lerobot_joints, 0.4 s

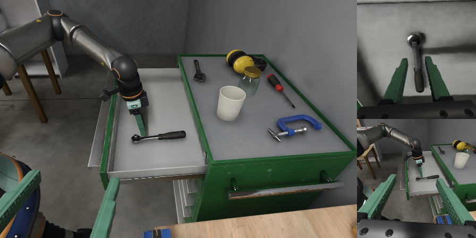R joints 43 30 0 129 -75 86 -3, 334 -78 1200, 10 96 -28, 99 -13 -11, 80. L joints 101 72 -109 119 -99 74 -128, 405 318 916, 17 1 -99, -7 100 0, 34. Torso joints 347. Camera 423 -230 1430, 14 74 -65, 99 -13 6
{"right_j1.pos": 43.0, "right_j2.pos": 29.9, "right_j3.pos": -0.1, "right_j4.pos": 129.4, "right_j5.pos": -74.8, "right_j6.pos": 86.4, "right_j7.pos": -2.8, "right_grip.pos": 100, "left_j1.pos": 101.1, "left_j2.pos": 71.9, "left_j3.pos": -109.4, "left_j4.pos": 118.7, "left_j5.pos": -98.7, "left_j6.pos": 74.4, "left_j7.pos": -128.2, "left_grip.pos": 42, "t1.pos": 347.1}

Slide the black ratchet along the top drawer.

{"right_j1.pos": 42.1, "right_j2.pos": 29.9, "right_j3.pos": 0.0, "right_j4.pos": 129.6, "right_j5.pos": -75.0, "right_j6.pos": 86.3, "right_j7.pos": -3.3, "right_grip.pos": 100, "left_j1.pos": 95.5, "left_j2.pos": 69.4, "left_j3.pos": -112.5, "left_j4.pos": 115.4, "left_j5.pos": -103.7, "left_j6.pos": 67.3, "left_j7.pos": -127.1, "left_grip.pos": 42, "t1.pos": 350.7}
